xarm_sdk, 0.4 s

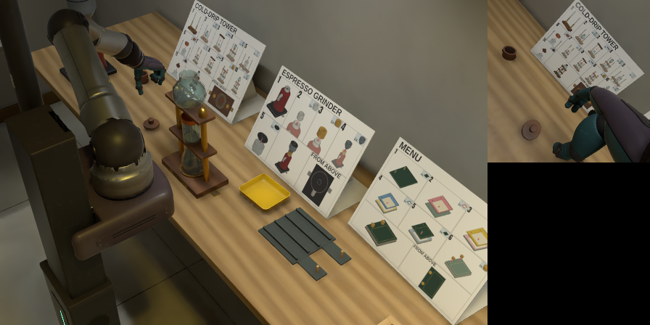R 428 561 184, -1 -1 -100, 96 27 -1, 63, tips 15 8 124, 24 85 125, 6 86 126, -10 41 66, -21 39 59. Base. Camera -359 -1049 1377, 44 61 -65, 81 -59 0
arm.set_servo_cartesian([427.7, 561.0, 184.3, -179.5, 0.3, 105.5])
arm.set_gripper_position(559)
arm.move_thumb(15.0, 7.6, 124.4)
arm.move_index(23.9, 85.4, 125.2)
arm.move_middle(5.9, 86.0, 125.5)
arm.move_ring(-9.9, 40.8, 66.2)
arm.move_little(-21.1, 39.4, 59.3)
base.move(0.0, 0.0, 0.0)

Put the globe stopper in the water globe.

arm.set_servo_cartesian([428.3, 581.5, 81.0, -179.8, 0.0, 105.6])
arm.set_gripper_position(558)
arm.move_thumb(15.1, 7.7, 124.4)
arm.move_index(23.9, 85.9, 125.3)
arm.move_middle(5.9, 86.6, 125.6)
arm.move_ring(-9.9, 40.7, 65.7)
arm.move_little(-20.8, 39.4, 59.3)
base.move(0.1, 0.1, 0.0)
